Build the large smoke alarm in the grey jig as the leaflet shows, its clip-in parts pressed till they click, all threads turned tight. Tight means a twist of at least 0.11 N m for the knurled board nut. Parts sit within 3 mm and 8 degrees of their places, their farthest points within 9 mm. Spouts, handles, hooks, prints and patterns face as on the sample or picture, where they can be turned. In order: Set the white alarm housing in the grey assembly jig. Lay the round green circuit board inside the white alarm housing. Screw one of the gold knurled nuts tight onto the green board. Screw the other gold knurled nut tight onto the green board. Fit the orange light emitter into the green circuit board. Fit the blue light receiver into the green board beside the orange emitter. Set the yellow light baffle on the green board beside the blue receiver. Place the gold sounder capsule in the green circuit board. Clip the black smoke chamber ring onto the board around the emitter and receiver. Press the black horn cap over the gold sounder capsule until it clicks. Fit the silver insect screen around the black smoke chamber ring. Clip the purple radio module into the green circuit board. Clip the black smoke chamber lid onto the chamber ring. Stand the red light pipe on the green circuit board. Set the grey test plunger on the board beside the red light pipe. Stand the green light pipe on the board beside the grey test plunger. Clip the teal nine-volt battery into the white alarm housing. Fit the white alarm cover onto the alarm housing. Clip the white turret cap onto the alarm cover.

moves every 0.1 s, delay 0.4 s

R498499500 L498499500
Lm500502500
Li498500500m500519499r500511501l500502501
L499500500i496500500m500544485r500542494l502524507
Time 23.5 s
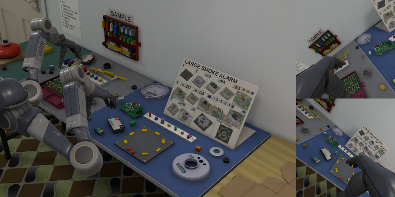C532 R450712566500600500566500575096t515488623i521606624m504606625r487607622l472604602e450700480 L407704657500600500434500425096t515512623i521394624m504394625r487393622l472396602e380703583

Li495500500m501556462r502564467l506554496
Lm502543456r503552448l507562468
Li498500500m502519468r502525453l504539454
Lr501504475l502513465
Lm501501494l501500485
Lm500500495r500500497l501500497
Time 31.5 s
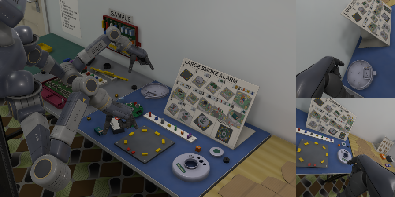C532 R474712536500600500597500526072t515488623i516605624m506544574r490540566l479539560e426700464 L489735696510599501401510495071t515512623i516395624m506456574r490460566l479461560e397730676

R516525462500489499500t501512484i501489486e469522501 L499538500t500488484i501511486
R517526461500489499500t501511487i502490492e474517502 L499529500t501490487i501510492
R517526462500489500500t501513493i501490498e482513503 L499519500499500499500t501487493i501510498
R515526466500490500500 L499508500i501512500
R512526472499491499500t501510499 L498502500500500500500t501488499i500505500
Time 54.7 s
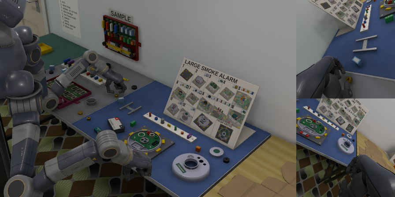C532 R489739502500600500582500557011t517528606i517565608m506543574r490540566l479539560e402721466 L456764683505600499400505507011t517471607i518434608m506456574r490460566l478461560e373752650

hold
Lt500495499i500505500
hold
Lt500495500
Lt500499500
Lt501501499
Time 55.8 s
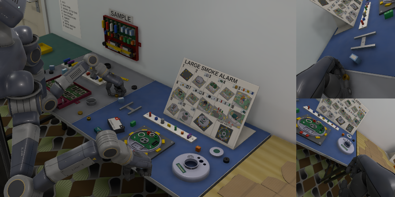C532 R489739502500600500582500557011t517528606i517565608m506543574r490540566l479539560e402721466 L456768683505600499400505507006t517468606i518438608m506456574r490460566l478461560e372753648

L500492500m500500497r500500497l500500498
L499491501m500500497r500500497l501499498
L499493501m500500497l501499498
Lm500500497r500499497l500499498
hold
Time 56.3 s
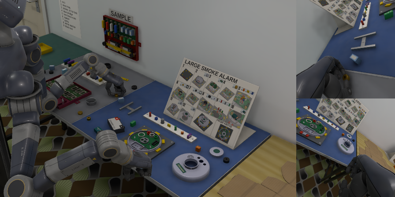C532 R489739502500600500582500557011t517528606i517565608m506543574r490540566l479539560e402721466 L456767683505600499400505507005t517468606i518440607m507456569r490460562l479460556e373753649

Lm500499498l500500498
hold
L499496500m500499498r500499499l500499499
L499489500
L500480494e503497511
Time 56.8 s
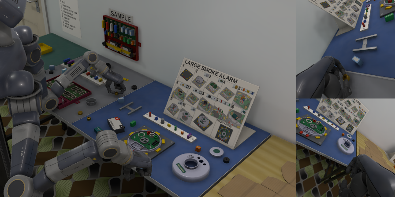C532 R489739502500600500582500557011t517528606i517565608m506543574r490540566l479539560e402721466 L457765683505600499400505507004t517467606i518440608m507456564r490459557l479459552e373752650

L503473484t501494497r499499499
L507475472
L512484459
L513492451
L513497449
L514499449
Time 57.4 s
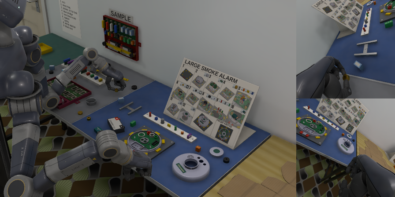C532 R489739502500600500582500557011t517528606i517565608m506543574r490540566l479539560e402721466 L457757680505600499400505507005t517467606i518440608m507455562r490458556l478458551e375751654

L514500449
L513499450
L513499450
L514499450
L514500450
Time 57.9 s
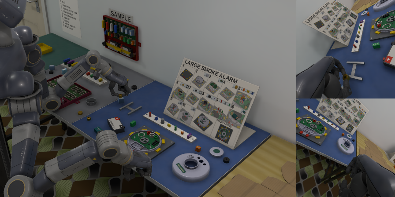C532 R489739502500600500582500557011t517528606i517565608m506543574r490540566l479539560e402721466 L465753654505600499400505507005t517467606i518440608m507455562r490458556l478458551e378752650

L513500449500500499500e523493501
L513500449e526491499
L513500450
L513500450
L512504453
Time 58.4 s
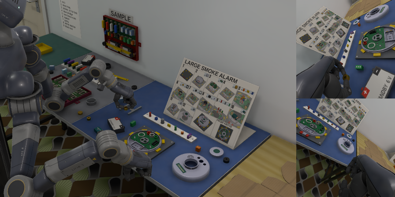C532 R489739502500600500582500557011t517528606i517565608m506543574r490540566l479539560e402721466 L473753626505600500400505507005t517467606i518440608m507455562r490458556l478458551e386751648

L511510458
L508514469
L504515484
L500512495
hold
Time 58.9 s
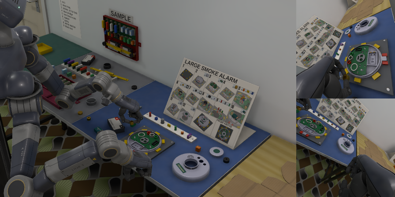C532 R489740502500600500582500557011t517528606i517565608m506543574r490540566l479539560e402721466 L480754598505600500400505507005t517467606i518440608m507455562r490458556l478458551e401745644

hold
L499499501
hold
L500501501501500500500
L500504502502500500500
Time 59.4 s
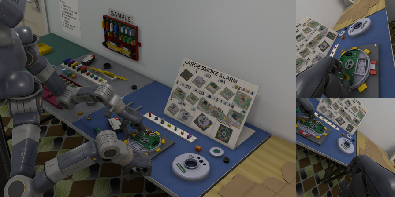C532 R489739502500600500582500557011t517528606i517565608m506543574r490540566l479539560e402721466 L483760589505600500400505507005t517467606i518440608m507455562r490458556l478458551e403745641

L500506502
L499507501
L499505501500512501500
L500502501501532501500e498497517
L500502500500546500500
L500502500500551500500
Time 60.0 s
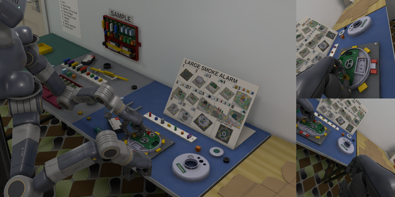C532 R489739502500600500582500557011t517528606i517565608m506543574r490540566l479539560e402721466 L483762590505600501400505507005t517467606i518440608m507455562r490458556l478458551e403745641

L500502500500552500500
L500501500500552501500
L499501500499551501500
L499501499499552500500
L499501499499552500500
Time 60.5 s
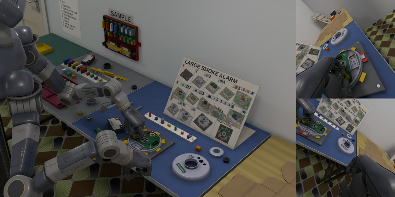C532 R489739502500600500582500557011t517528606i517565608m506543574r490540566l479539560e402721466 L484763590505600500421504562005t517467605i518439607m507455562r490458556l478458551e404742649

L498501499500552500500
L498501499499540500500
L498500500499520501500
hold
hold
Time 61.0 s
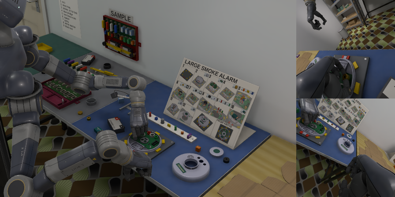C532 R489739502500600500582500557011t517528606i517565608m506543574r490540566l479539560e402721466 L484763589501600496505504600005t518467605i518439607m507455562r490458556l478458551e421727650

hold
Lt501498499i501503499
Lt501500500i500501500
Lt500502500i500499500
Lt500503501i500497500
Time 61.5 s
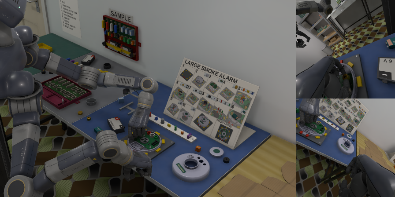C532 R489739502500600500582500557011t517528606i517565608m506543574r490540566l479539560e402721466 L484763589499600495541504591005t517467605i518439607m507455562r490458556l478458551e429719644

Lt500503501i500497500
Lt500502500
L499500500500489500500m500501503r500501502l500501502
L499500501501470501500m500501506r500501504l501502503
L499499502501456501500r501503505l501502506
L499498502500452500500m500500506e465532520
L498498501500452499500m500500505r500501503
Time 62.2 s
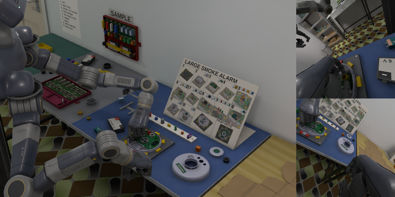C532 R489739502500600500582500557011t517528606i517565608m506543574r490540566l479539560e402721466 L484763588499600496539504592010t518470606i518436608m507455562r490458556l478458551e429719644

L498499501500452499500t500500501l500500502
L498499500499451500500r500500502
L498499500499451500500t500501501i499500500r500500502
L498499501500452500500
L498500501501452500500r500499501
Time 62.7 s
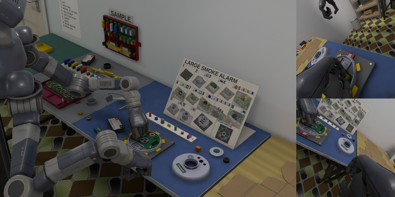C532 R489739502500600500582500557011t517528606i517565608m506543574r490540566l479539560e402721466 L484763589502600497459503591009t518470606i518436608m507456571r490461562l479460557e414734653

L498500501501451500500t500495500i501505500m500500502r500499502l500500501
L497500500501451500500
L498499500501474499500
L499500500501515500500t501499499i500501499
L500501501501545501500t502496497i501504497m500500497r500500498l501500498e494499524
